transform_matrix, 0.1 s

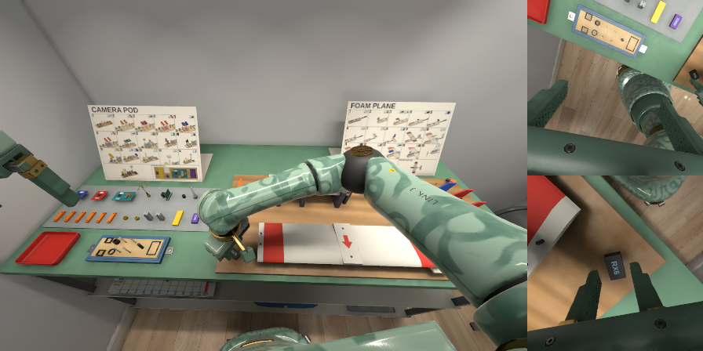R 357 49 53, 0 0 -100, -73 69 0, 36. L 365 342 330, 0 0 -100, 0 -100 0, 110. Base. Head -8 46. Camera 150 -11 564, 69 -10 -72, -14 -99 0
right matrix: -0.688 -0.726 0.000 0.357 -0.726 0.688 -0.003 0.049 0.002 -0.002 -1.000 0.053; gripper: 0.036
left matrix: 1.000 0.004 0.001 0.365 0.004 -1.000 -0.004 0.342 0.001 0.004 -1.000 0.330; gripper: 0.110
base: 0.000 0.000 0.000
head: -0.138 0.805

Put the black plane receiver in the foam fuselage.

right matrix: -0.683 -0.730 -0.002 0.358 -0.730 0.683 0.007 0.050 -0.004 0.006 -1.000 0.039
